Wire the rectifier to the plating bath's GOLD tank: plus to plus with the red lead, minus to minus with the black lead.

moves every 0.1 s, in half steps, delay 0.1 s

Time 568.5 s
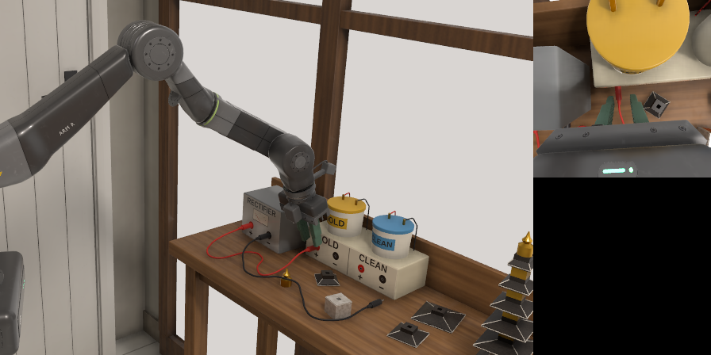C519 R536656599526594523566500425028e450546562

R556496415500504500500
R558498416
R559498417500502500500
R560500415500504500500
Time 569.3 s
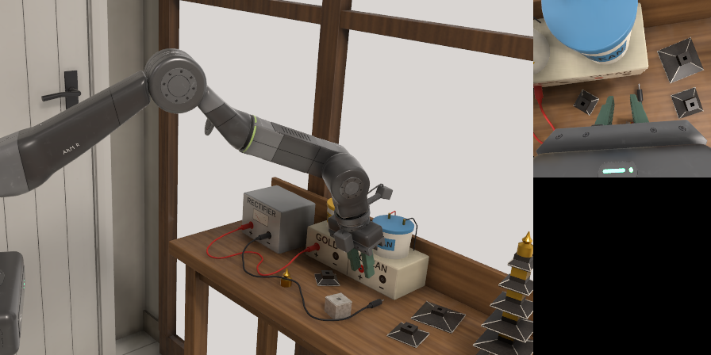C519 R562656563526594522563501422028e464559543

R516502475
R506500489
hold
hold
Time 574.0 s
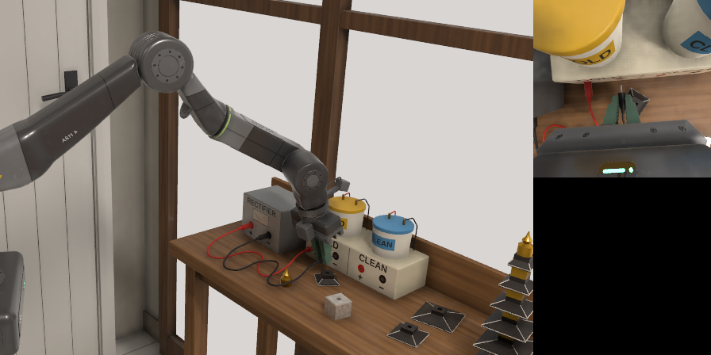C519 R541663590525594523567500426011e454551560

R498498499
hold
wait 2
R503498502
R508498506
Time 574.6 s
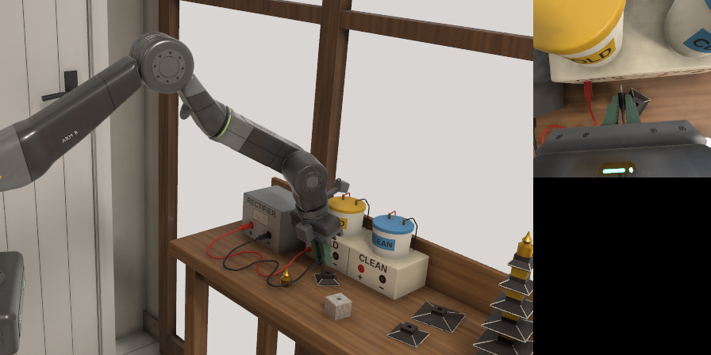C519 R541663591526594523567500426011e454551560

R510498510
R510496510
R508498509
R510498510
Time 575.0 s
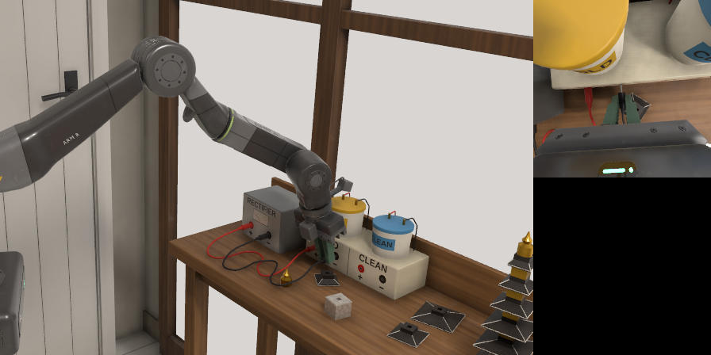C519 R543663593525594523567500426011e455553561

R513498510
R514498511501500498500
R514498511
R518498513
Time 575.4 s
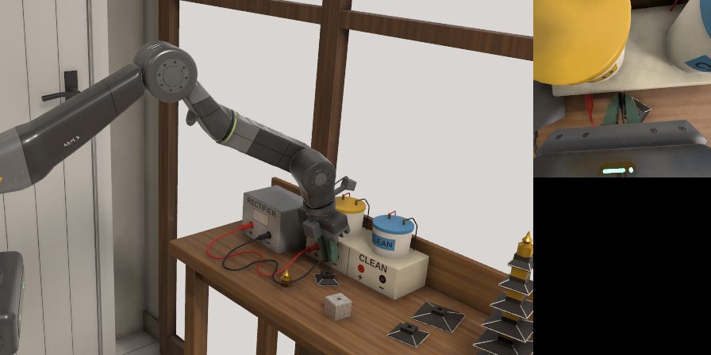C519 R545663595525594523567500426011e456556562

R513498510
hold
hold
R506498502
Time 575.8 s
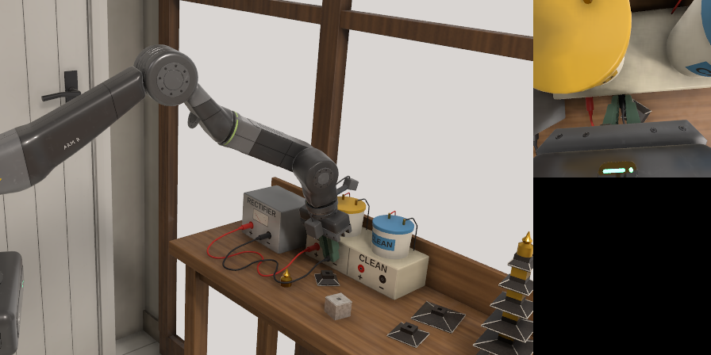C519 R546663595524595522567501426011e456557562

R498498496
hold
R497498498
hold
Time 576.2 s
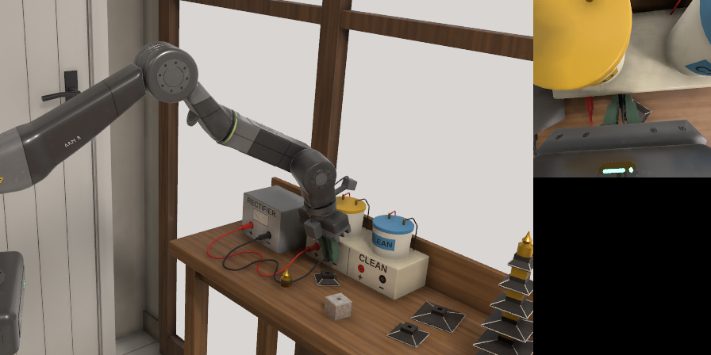C519 R546663595526594523567500426011e456555562

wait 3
R498498496
hold
R496498495
hold
hold
R498498499500500500500
hold
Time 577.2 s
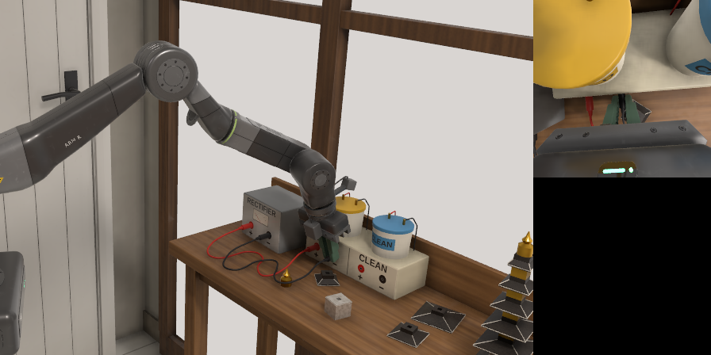C519 R545663595526594524567500426011e456555562

hold
hold
R500498497500500500529
hold
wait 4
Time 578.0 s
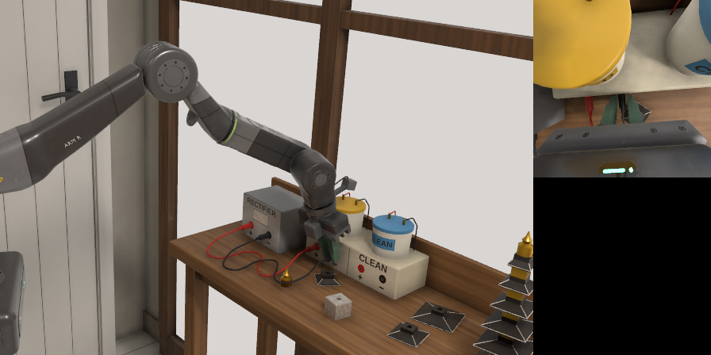C519 R546663595526594524567500426038e456555562

R497498500
hold
R494490495
R488472486
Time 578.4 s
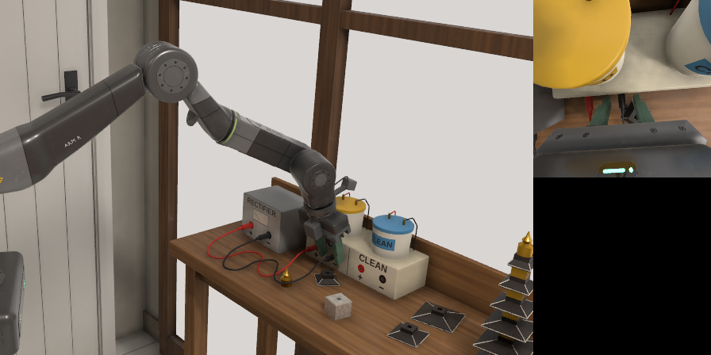C519 R545663595526594523567500426040e455554562

R478450476
R465436467
R457432461
R454436461
